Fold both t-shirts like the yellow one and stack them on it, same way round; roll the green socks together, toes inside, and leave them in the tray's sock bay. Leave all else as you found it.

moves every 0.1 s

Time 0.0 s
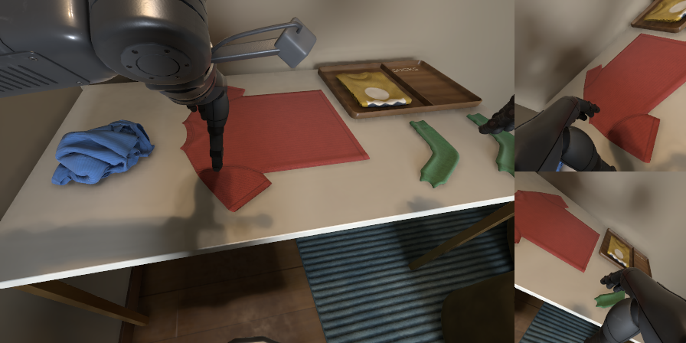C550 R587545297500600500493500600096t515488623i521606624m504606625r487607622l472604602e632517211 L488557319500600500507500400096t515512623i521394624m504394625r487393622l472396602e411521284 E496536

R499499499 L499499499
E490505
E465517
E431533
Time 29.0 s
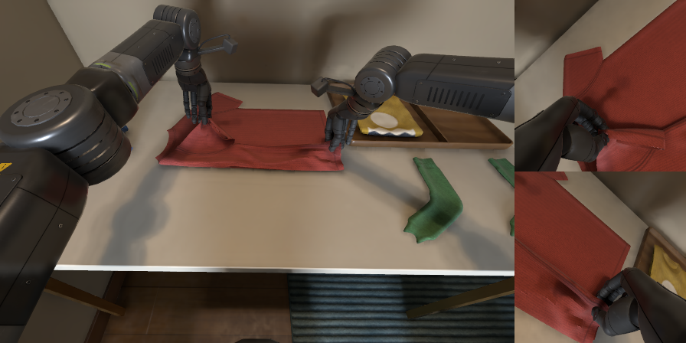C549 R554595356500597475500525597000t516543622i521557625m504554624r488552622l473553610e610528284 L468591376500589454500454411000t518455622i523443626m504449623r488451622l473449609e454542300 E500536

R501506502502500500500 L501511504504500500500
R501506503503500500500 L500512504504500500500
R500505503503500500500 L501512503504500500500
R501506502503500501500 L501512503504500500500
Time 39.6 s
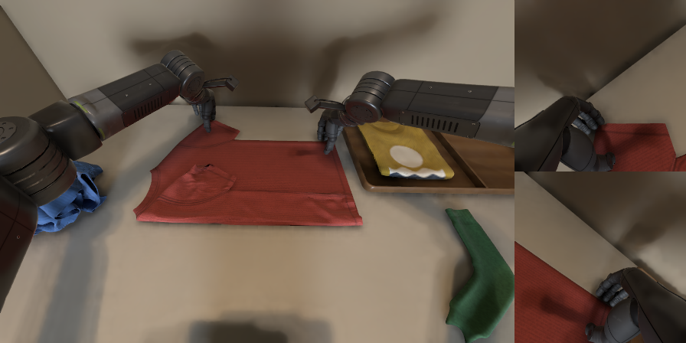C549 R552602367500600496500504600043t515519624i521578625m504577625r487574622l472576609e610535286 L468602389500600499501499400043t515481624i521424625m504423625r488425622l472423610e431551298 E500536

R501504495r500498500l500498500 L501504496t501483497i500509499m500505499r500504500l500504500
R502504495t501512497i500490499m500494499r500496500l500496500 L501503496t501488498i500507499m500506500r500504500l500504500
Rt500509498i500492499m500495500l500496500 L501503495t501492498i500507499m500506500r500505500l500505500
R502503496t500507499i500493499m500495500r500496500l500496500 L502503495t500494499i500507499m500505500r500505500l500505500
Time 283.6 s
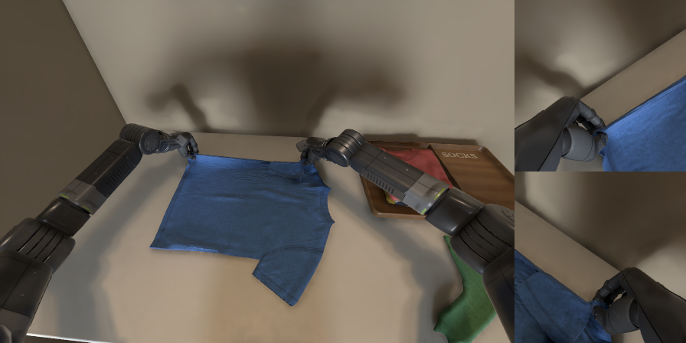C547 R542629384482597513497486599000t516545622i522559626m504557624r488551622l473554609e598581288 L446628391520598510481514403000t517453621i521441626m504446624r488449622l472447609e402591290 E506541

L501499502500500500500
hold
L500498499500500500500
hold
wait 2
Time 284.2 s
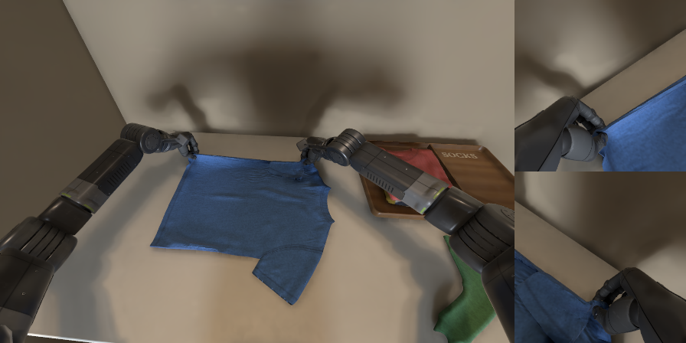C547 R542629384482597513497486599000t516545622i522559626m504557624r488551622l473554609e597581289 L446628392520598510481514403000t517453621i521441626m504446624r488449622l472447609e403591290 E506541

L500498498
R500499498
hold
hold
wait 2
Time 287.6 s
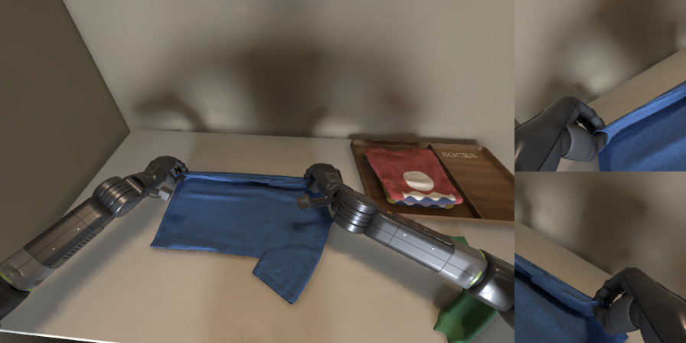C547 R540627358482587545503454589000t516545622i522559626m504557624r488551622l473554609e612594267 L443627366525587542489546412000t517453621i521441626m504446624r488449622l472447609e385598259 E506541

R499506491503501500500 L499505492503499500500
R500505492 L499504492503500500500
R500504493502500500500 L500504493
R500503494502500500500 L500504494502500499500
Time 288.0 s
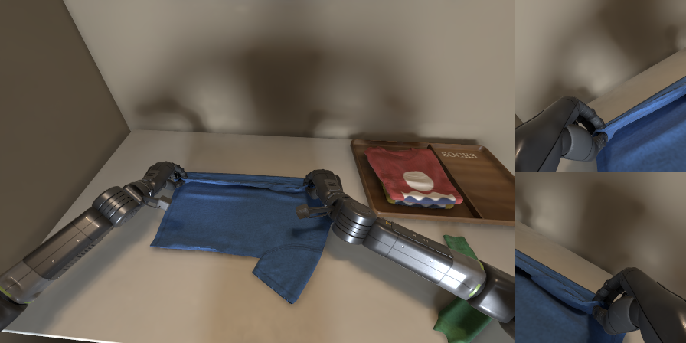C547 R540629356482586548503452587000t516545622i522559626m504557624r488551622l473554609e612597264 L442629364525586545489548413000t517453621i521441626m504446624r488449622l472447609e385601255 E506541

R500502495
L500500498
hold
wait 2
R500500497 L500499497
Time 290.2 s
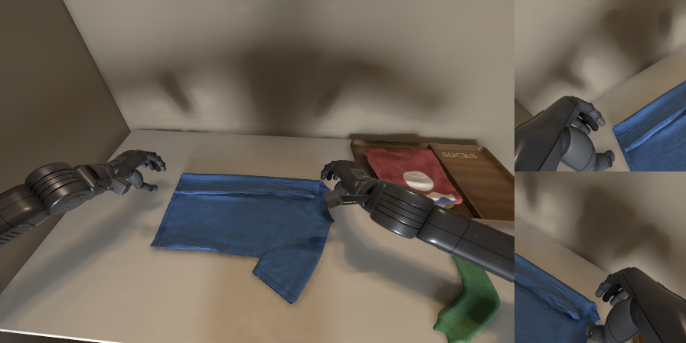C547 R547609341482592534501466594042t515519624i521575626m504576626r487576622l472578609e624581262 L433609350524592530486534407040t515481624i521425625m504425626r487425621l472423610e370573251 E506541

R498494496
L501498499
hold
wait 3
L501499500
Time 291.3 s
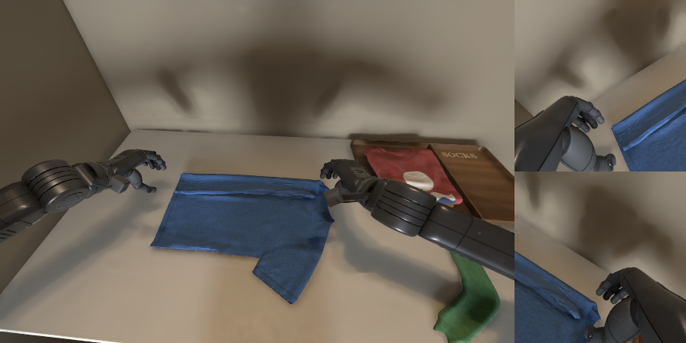C547 R546607340482593532500467595050t515515624i521579626m504580626r487580622l472582609e624581262 L434607349523593528485532407050t515485624i521421625m504420626r487420621l472418609e369571251 E506541

B484499500
B468497500
R500496494500500500500 B457496500
R501496493 B456496500
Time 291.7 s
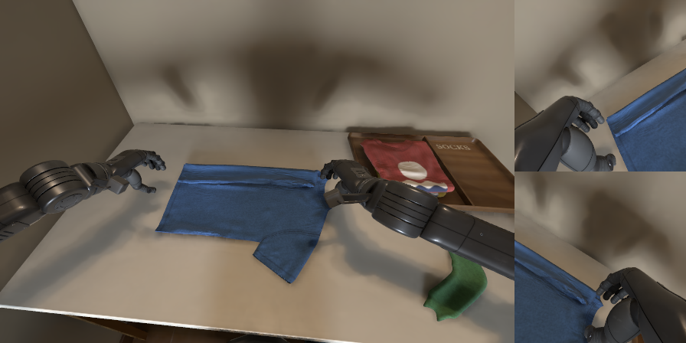C547 R546607339482593532500468595050t515515624i521579626m504580626r487580622l472582609e624580264 L434607348523593528485532407050t515485624i521421625m504420626r487420621l472418609e369570252 E506541

B465497501
B482499501
hold
hold
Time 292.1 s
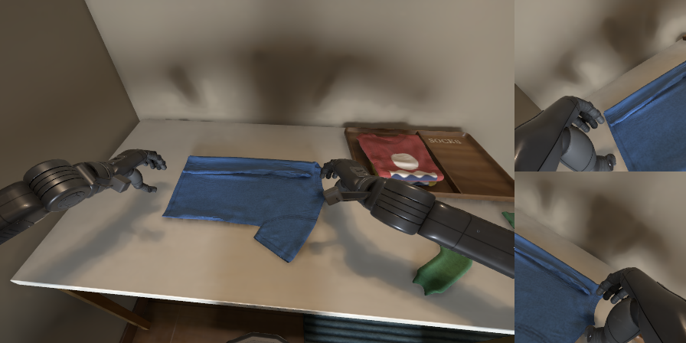C546 R546607341482593531500468595050t515515624i521579626m504580626r487580622l472582609e624581263 L434608350523593529485532407050t515485624i521421625m504420626r487420621l472418609e370572252 E506541

hold
hold
hold
hold
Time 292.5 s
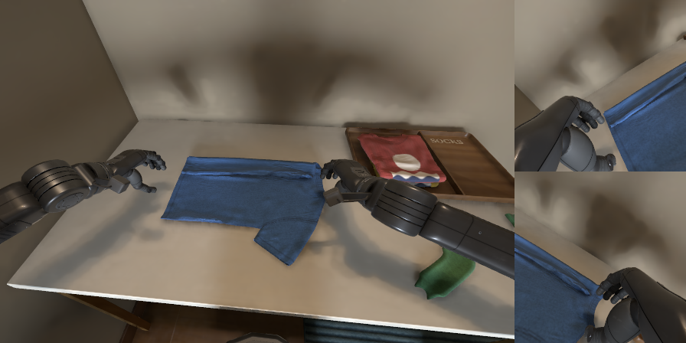C547 R546607340482593532500468595050t515515624i521579626m504580626r487580622l472582609e624580263 L434607349523593529485532407050t515485624i521421625m504420626r487420621l472418609e369571251 E506541

hold
hold
hold
hold
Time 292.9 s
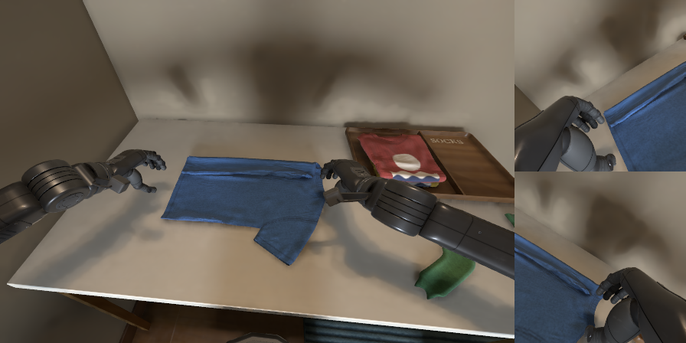C547 R546607339482593531500468595050t515515624i521579626m504580626r487580622l472582609e624580262 L434607349523593528485532407050t515485624i521421625m504420626r487420621l472418609e369571251 E506541

R496499493499500499500m500499500 L501501498499500501500m500501500
R491499487t500501500r500499500l500499500 L502503496498500502500t500499500i500501500r500501500l500501500
R486500482498499499500 L502505495498501503500
R486502481497499498500t500502500i500499500 L502506495498501503500
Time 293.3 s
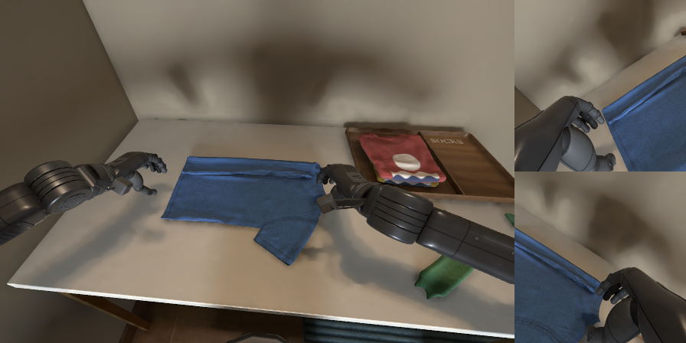C547 R542607334483594529499470595049t515515624i521579626m504579626r487579622l472581609e623582264 L434609348521594526484530406048t515485624i521421625m504421626r487421621l472419609e369572251 E506541

R484503479497499497500t500501500m500499500 L502507495497501503500i500501500
R483503478497500497500r500499500l500499500 L503508494497501503500t500499500m500501500
R483505478496500497500 L503509494497501504500
R483506478496499498500t500501500i500499500 L502510494496500504500r500501500l500501500
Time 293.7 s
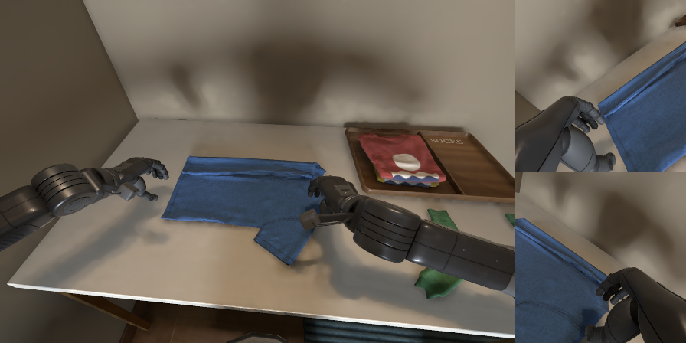C547 R536609326487596525498475597047t515516624i521578626m504578626r487578622l472580609e619585268 L435613345517596522481525405047t515484624i521422625m504422626r487421621l472419609e370573252 E506541

R483507478496499497500e486507513 L503510494496500504500i500501500
R483508479496499497500e484507514 L503510493496500504500
R483508480496500497500e482508515 L503511493496501504500
R484510481495500497500 L503512494496501504500
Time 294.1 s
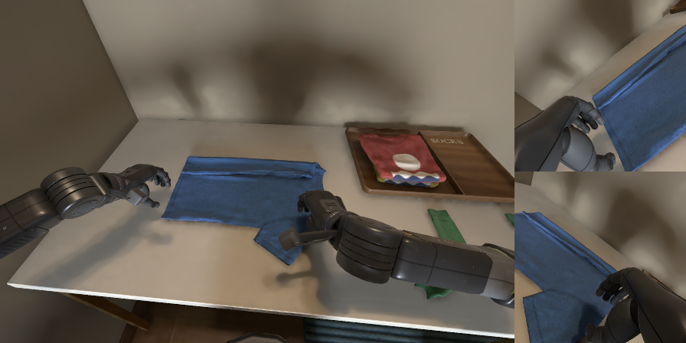C547 R529613317490598519496480598046t515517624i521577626m504578626r487578622l472580609e613588273 L435618343512598516480518404046t515484624i521423625m504422626r487422621l472420609e371576253 E506541

R485511482495499496500 L503512494497500504500
R487513483495499497500 L503512494497500504500
R488515485496500497500 L502512493496500504500
R489518486496500497500 L502511494496500504500
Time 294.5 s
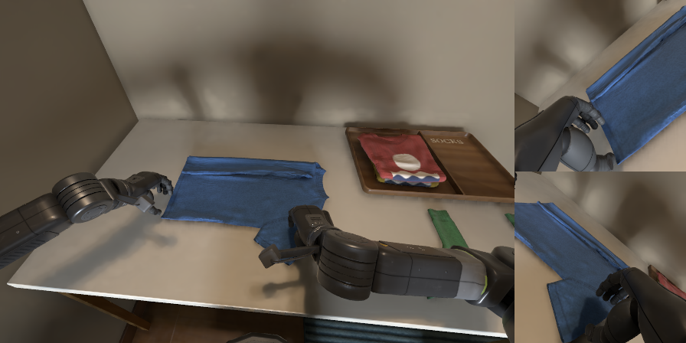C547 R523619311495599513495486599046t515517624i521577626m504578626r487578622l472580609e606593276 L436623340506599511479512403046t515484624i521423625m504422626r487422621l472420609e372579254 E506541

R490519488496500497500 L502510495497500504500
R491520490496500497500 L503510496498500503500
R493518491497500497500 L502509496498500503500
R494516492497500498500 L502508496498500502500
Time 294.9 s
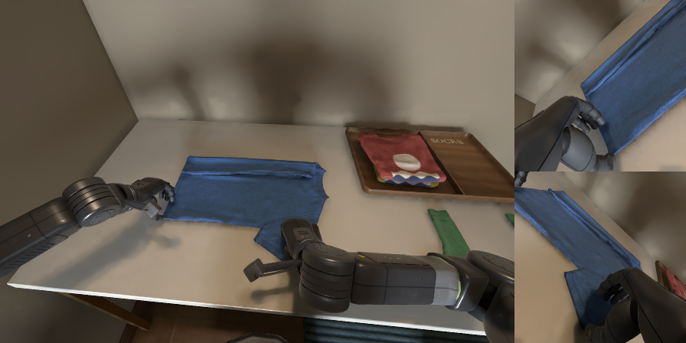C547 R520627306499600508494492599046t515517624i521577626m504578626r487578622l472580609e600598277 L436627338502600508478508403046t515484624i521423625m504422626r487422621l472420609e374581255 E506541

R497509495 L502504497
hold
hold
hold
R501504500 L502504500
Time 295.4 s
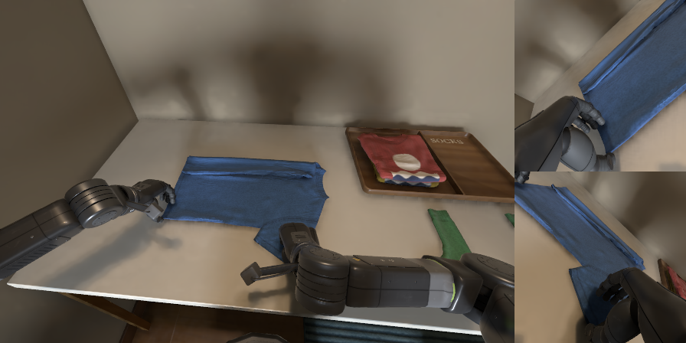C547 R519628306499600507494493600046t515517624i521577626m504578626r487578622l472580609e599599277 L437628338502600507478507403046t515484624i521423625m504422626r487422621l472420609e374582255 E506541

R501508500 L503508500
R501510500e502500498 L503510499
R501508500 L503507499
R501505500 L502504499
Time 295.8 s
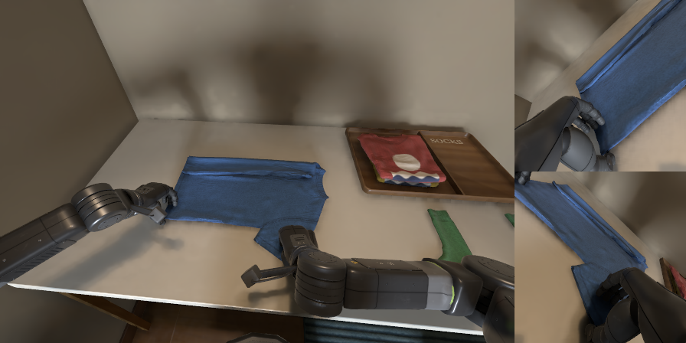C547 R519632306499600507494493600046t515516624i521577626m504578626r487578622l472580609e599599276 L437631338502600507478508403046t514484624i521423625m504422626r487422621l472420609e375584255 E506541

Rt500499500
Lt502500500
hold
hold
R501503501t501501501i500498500m500499500r500495500l500495500 L501503501t501498501i500501500m500501500r500505500l500505500
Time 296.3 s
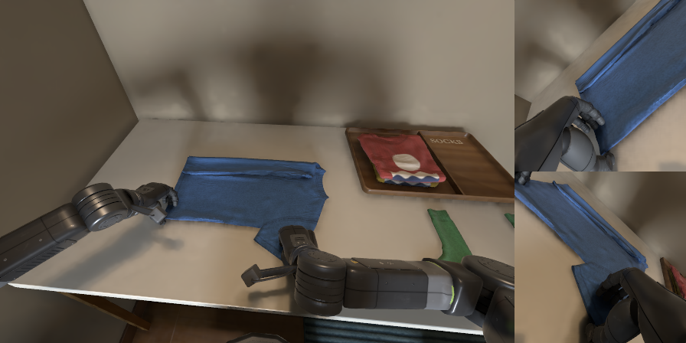C547 R519632306499600507495493600046t515517624i521577626m504578626r487578622l472580609e599599276 L437632338502600507478507403046t514484624i521423625m504422626r487422621l472420609e375584255 E506541

R501503502t501507499i500495499m500497499r500493500l500494500 L501503502t502492499i500504499m500503499r500506500l500506500
R501503503t501515498i500492499m500495499l500495500 L501503502t502484498i500508499m500505499
R501503503t502517497i500492499m500495499l500497500 L501503503500500500500t502483497i500508499r500503500l500503500
R501502504t502520496i500491498m500494499r500497500l500497500 L501502504t502481496i500510499m500506499r500503500l500503500
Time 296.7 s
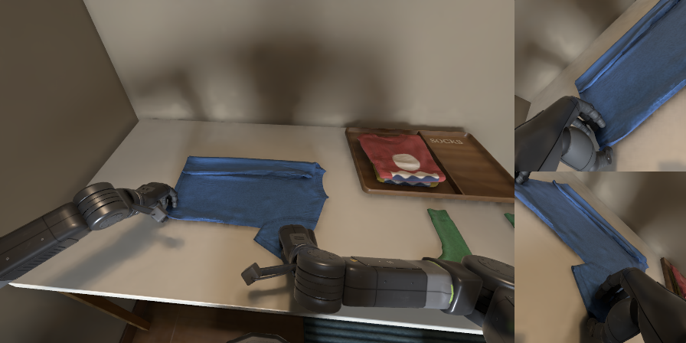C547 R519632307499600507494493600029t515528623i521570625m504573625r487572622l472574609e599599276 L438632339502600507478507403029t515472623i521430624m504426625r488428621l472426609e376585256 E506541

R501501503t501516496i500490498m500493499r500496500l500495500 L502501504t501484496i499510498m500507499r500505500l501505500
R501500503t501512497i500491498m500493499r500495500l500495500 Lt501488497i499509498m500507499r500505500l501505500
Rt500507498i500493499m500494499r500495500l500494500 L501500501t501492498i500507498m500506499r500506500l500505500
R500499502t500505499i500495499m500495500r500495500l501495500 L501500502t500495499i500506499m500505500r500505500l500505500
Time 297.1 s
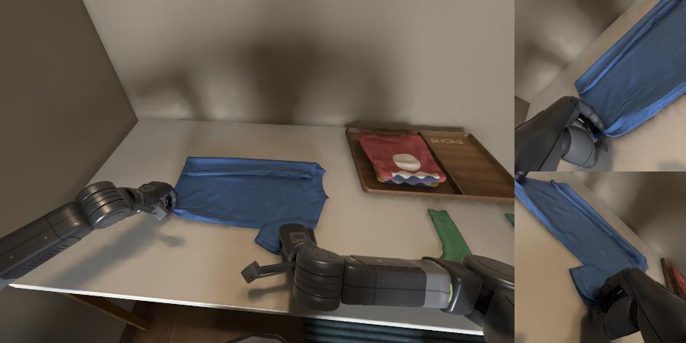C547 R519633308500600507494493600004t517544619i521559623m504565623r487566622l472568609e599599276 L438632340502600507478507403004t517457619i520439623m504435623r488434621l473432609e376586256 E506541

R500499502i500496499m500496500r500495500l501496500 L501499502t500496499m500504500r500504500l500504500
R500499502t500505499i499495499m500496500r500496500l500496500 L501499502t500495499i500506499m500504500r500503500l500504500
R501500502t500505498i499494499r500497499l500497500 L501500502t500494498i500506499m500504500r500503500l500503500
R501500502t500506498i500493499m500497500r500497499l500497500 L502500502t500493498i500507499r500503500l500503500
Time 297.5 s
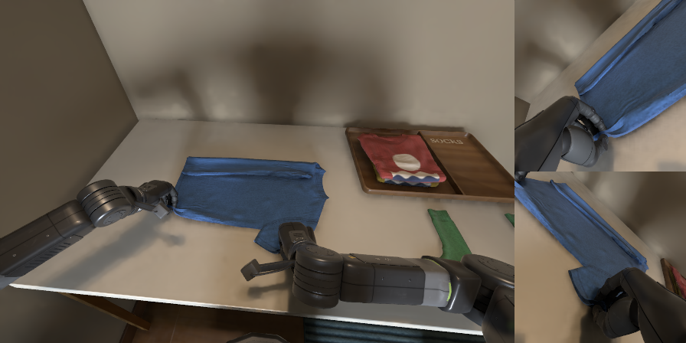C547 R519632309500600507494493600000t516545620i520559623m504561623r487561622l472563609e599599276 L438632341502600507478507403001t517456620i521441623m504439624r488439621l472437609e377587257 E506541

R501500502t501507498m500497500r500497500l500497500 L501500502t500492497i500508498m500504499r500503500l500503500
R501500503t501508497i500492498r500497500 L501500503t500491497r500503500l500503500
R500500503t501509497i499492498m500497500r500497500l500497500 L501500503t500490496i500508497m500504499r500503500
R500500503t501510496i499491497m500497499 L502500503l500502500
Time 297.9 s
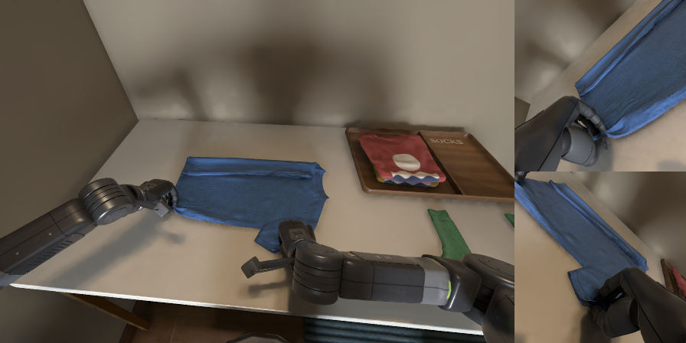C547 R519632310499600507494493600000t517544620i521558624m504558623r487557621l472560609e599599277 L438632342502600507478507403001t517457620i521441624m504440624r488442622l472441609e377587258 E506541

R501500503i499491497r500498500l500498500 L502500503i499509497m500504499
R501500503t501511496i500490497m501498500r500498500l500498500 L502500503t500489496m500504499r500501500
Ll500501500
Rm500498500 Li500510497m500504499r500501500
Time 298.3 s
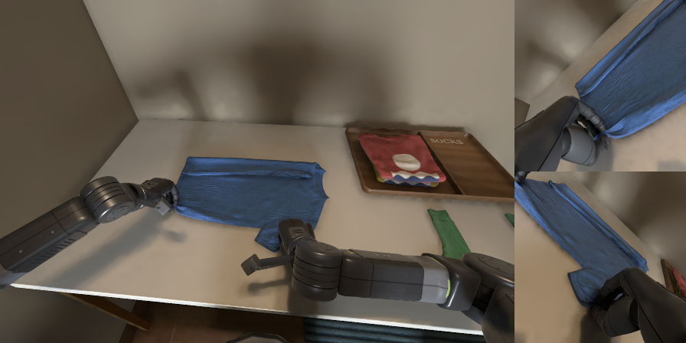C547 R519632311499600507494493600000t517544621i521558625m504556624r487554621l472556609e599599277 L438632343502600507478507403000t517457621i521442625m504441624r488444622l472442609e378588258 E506541

R501500501t501512495i499489496m500497499r500498500l500498500 L501501501m500505499r500501500l500501500
Ri499488496 Lt501488496
Rm500497499 Lt501488495i499511496r500501500l500501500
L501501500t500487495m501505498r500502500l500502500
Rt501513495m500497499
hold
Rr500499500
Rt501514494i499487496m500497499l500499500
Rm500496499
R501499501 L501500500
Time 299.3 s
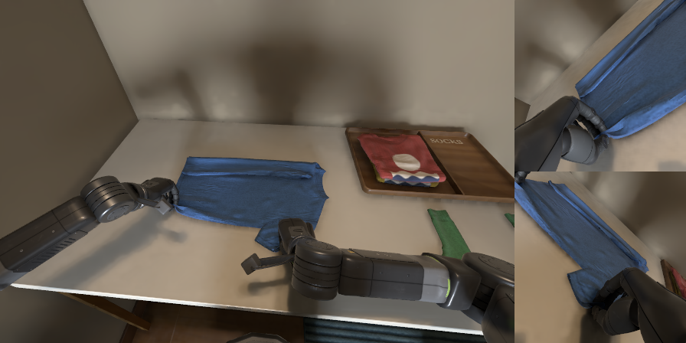C547 R519632311499600507494493600000t516544622i520557626m504555624r487552621l472554609e599599277 L439632343502600507478508403000t517456621i521441625m504442625r488447622l472445609e378588259 E506541

R501495503499500500500t501515494i500487495r500499500l500499500 L501498500499500500500
R501491506499500501500i500486495m501496498 L500496500
R501489507t501516493r500499500 L500495501499500499500i500512496
R502488508499500501500r500499500l501499500 L500493501499500499500
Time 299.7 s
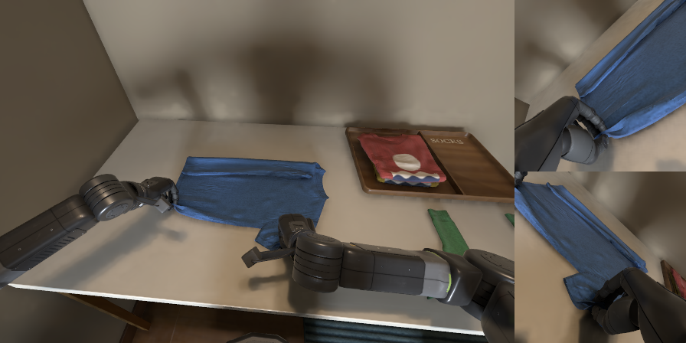C547 R519629313499600506494494600000t516544622i522557626m504555624r487551621l472553609e599597278 L438631343502600506478506403000t517456621i521441625m504442625r488447622l472445609e378587259 E506541

R502488508499500501500 L501493501499500499500m500506498
R502487510499500501500 L501493501499500499500t500486494i499512496
R502487511499500501500 L501494502498500499500
R502487512498500502500e502489507 L500494502r500501500l500501500
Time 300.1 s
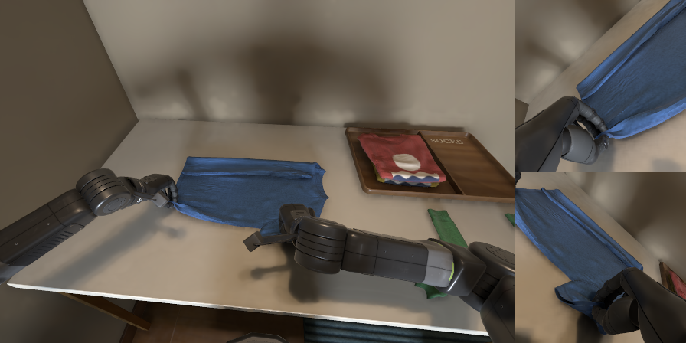C547 R519625317498600505495495600000t516544622i522557626m505555624r487551621l473553609e599595280 L438629343504600504478505402000t517457622i522442625m504442625r488447622l472445609e378587260 E506541

R502487513 L501494502498500499500i499513495m500506497
R503487515498500501500 L501494502498500499500
R502487517498499501500 L501494503497501499500
R503486519498500502500 L501494505497501500500
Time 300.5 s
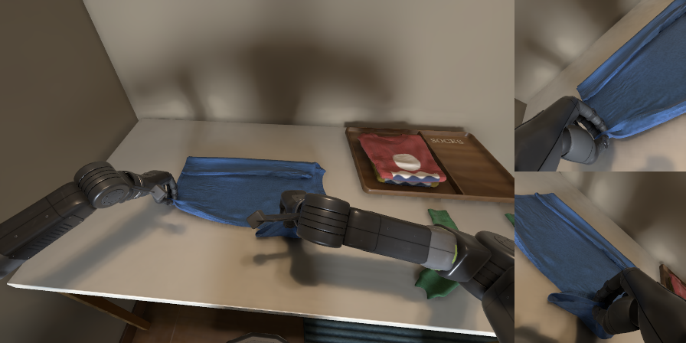C547 R520620323496600501494498600000t516544622i522557626m505555624r487551621l473553609e600590282 L438627345505600501478502402000t517457622i522442625m504442625r488448622l472446609e378586261 E506541

R503486521498500502500 L501494506496500500500
R503487522497500502500 L501495506496500500500
R504489523497500501500 L501496506496500500500t500485494
R504491523497500501500 L501496507497500500500
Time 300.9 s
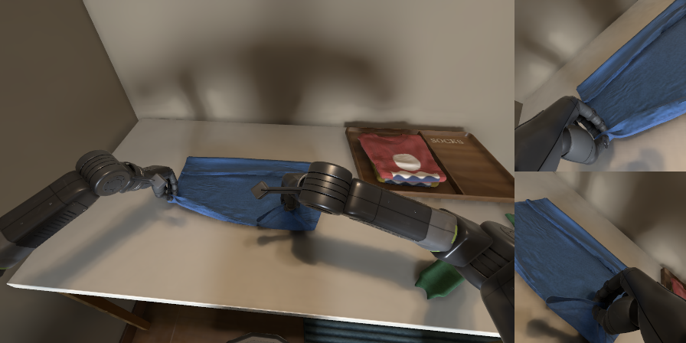C547 R521615332494600497494502600000t516544622i522557626m505555624r487551621l473553609e599587285 L438625347505600495478497403000t517457622i522442625m504442625r488448621l472446609e380587265 E506541

R504494524498500501500 L501496507497500500500
R504496525498500501500 L501497507496500500500
R503497525497500501500 L501497507496500500500m501506497r500501500l500501500
R503497525497499501500e494491508 L501497508496501500500
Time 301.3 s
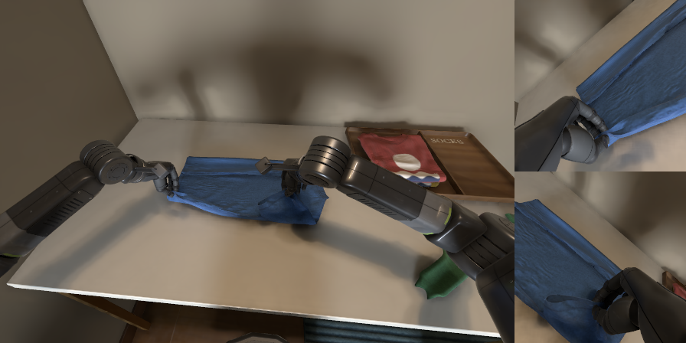C547 R522613342493599493494506600000t516544622i522557626m505555624r487551621l473553609e597585288 L438625350505599490478491403000t517457622i522442625m504442625r488448622l472446609e383588270 E506541

R503498526497499501500 L501497508496501500500
R504498526497500500500 L501498508496500500500
R503499525497500500500 L502499508497500500500
R503499525497500500500 L501499508497500501500
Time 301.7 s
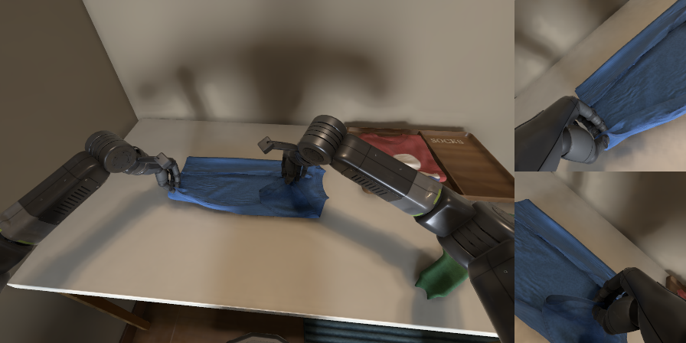C547 R523613352492599488493511599000t516544622i522557626m505555624r487551621l473553609e593581291 L439624353506599484477486404000t517457622i522442625m504443625r488449621l472447609e386589274 E506541

R503501524497500500500 L501499508496500501500
R503504523497500500500 L501499507496500501500
R503507522497500500500 L502501507496501501500
R503510521497500500500 L502502507496501502500
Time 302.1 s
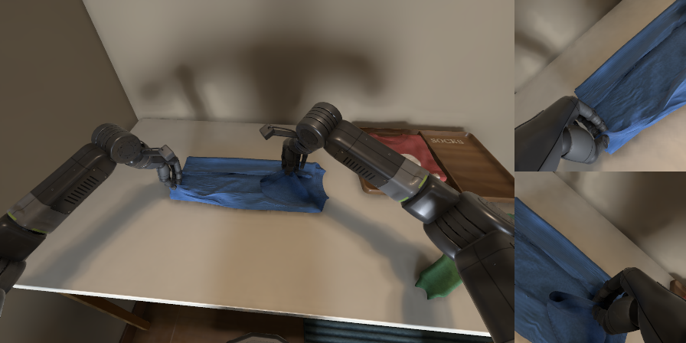C547 R524615362492598483493516598000t516544622i522557626m505555624r487551621l473553609e588580294 L439625356504598479477480405000t517457622i522442625m504443625r488449621l472447609e390589278 E506541

R503511520497500500500 L502502507496501501500
R502511519498499500500 L502502506496500501500
R502510517498499500500 L501502505496500501500
R502509515498500500500 L501502505497500501500
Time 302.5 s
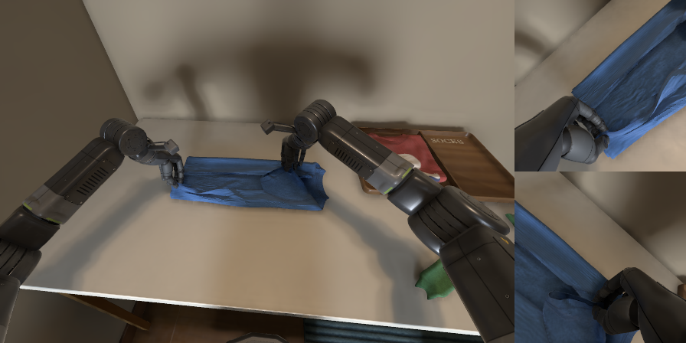C547 R524620369493597479492521598000t516544622i522557626m505555624r487551621l473553609e582579297 L439626359503596473477474406000t517457622i522442625m504443625r488449621l472447609e393589283 E506541

R503508514498500500500 L501501504497500501500
R502508513499500500500 L502502504497500501500
R501507511499500500500 L501502504497501501500
R501507510499500500500 L501502504498501501500
